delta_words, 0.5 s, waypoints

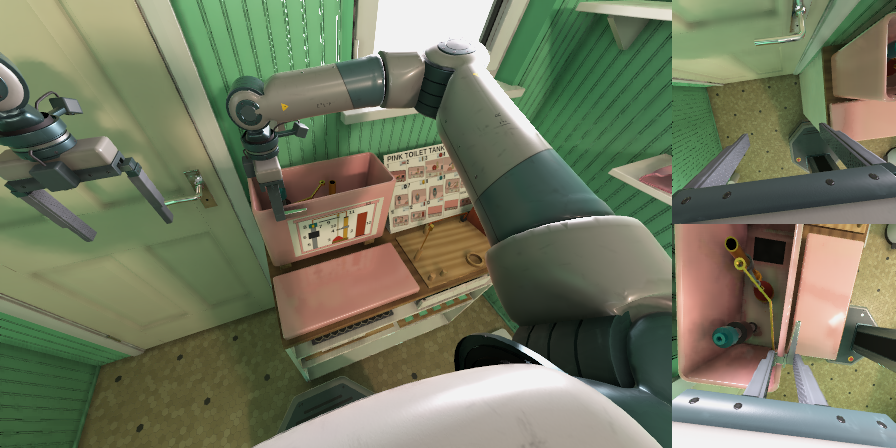R -147 409 412, 0 100 0, 33 0 -94, 34. L -416 338 299, 0 100 0, 94 0 34, 128. Base. Head -20 48. Camera 1472, 0 75 67, 100 0 0

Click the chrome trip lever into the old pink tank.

R right 1 down 14 tipaway 0 close 10 L right 0 tipaway 0 B500500500
